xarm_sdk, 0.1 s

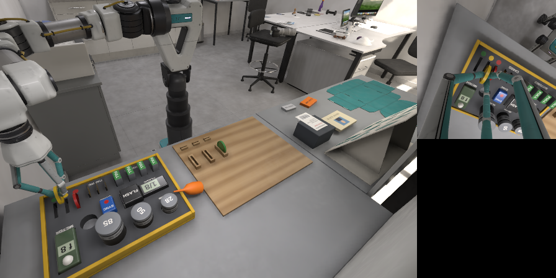R 495 -574 100, -1 1 -100, -3 100 1, 2, tips 0 -12 198, 3 3 199, -4 3 199. Base. Camera 979 -419 598, -63 41 -65, 51 86 5
arm.set_servo_cartesian([494.7, -573.9, 100.4, 179.4, -0.4, -178.5])
arm.set_gripper_position(8)
arm.move_thumb(0.0, -11.7, 198.3)
arm.move_index(3.4, 2.8, 198.8)
arm.move_middle(-4.5, 2.9, 198.8)
base.move(0.0, 0.0, 0.0)

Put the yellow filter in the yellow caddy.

arm.set_servo_cartesian([495.0, -574.7, 81.7, 179.8, -0.3, -178.6])
arm.set_gripper_position(62)
arm.move_thumb(0.0, 3.3, 192.3)
arm.move_index(-15.4, -8.3, 189.0)
arm.move_middle(14.8, -9.1, 188.6)
base.move(0.0, -0.1, 0.0)
